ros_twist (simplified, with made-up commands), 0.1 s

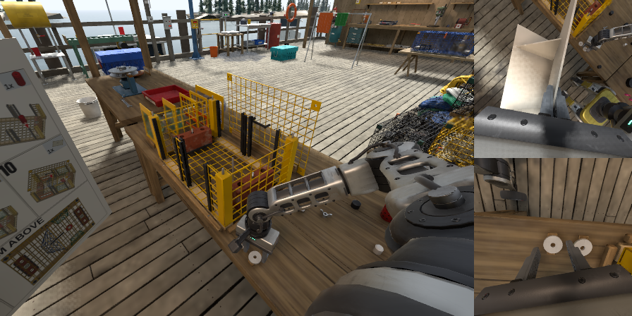R 328 -315 758, 0 0 -100, 95 30 0, 51. L 362 128 1300, 19 -28 -94, -83 -56 0, 3. Base. Head -40 36. Camera 107 -56 1357, 62 -52 -59, -64 -77 0

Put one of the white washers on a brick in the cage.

right_twist: {linear: {x: 0.006, y: -0.003, z: -0.064}, angular: {x: 0.00, y: 0.00, z: 0.00}}
right_gripper: {position: 0.051}
left_twist: {linear: {x: 0.000, y: 0.000, z: 0.000}, angular: {x: 0.00, y: 0.00, z: 0.00}}
left_gripper: {position: 0.000}
cmd_vel: {linear: {x: 0.000, y: 0.000}, angular: {z: 0.00}}
head: {pan: 0.00, tilt: 0.00}
